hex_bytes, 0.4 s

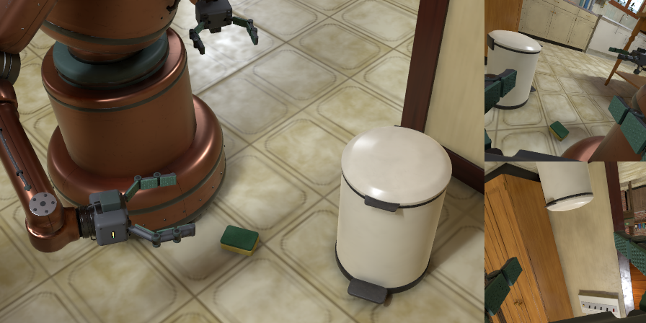R -174 938 831, 94 14 32, -32 4 95, 138. L -93 965 1407, 31 9 -95, -95 -7 -31, 138. Camera 1403, -4 71 71, 100 6 0

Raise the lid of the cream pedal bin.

9C681184180080080000163A7E082B800800800000
